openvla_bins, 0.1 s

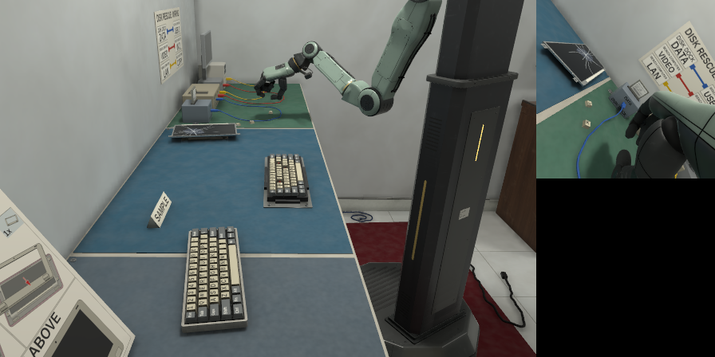R -4 -334 1769, -28 75 60, -96 -19 -21, 11, tips 22 35 129, 23 78 131, 8 52 90, -14 48 80. Base. Camera 505, 0 -91 -41

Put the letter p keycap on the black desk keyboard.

133 125 144 126 135 132 24 128 128 128 128 128 128 128 128 128 128 128 128 128 128 128
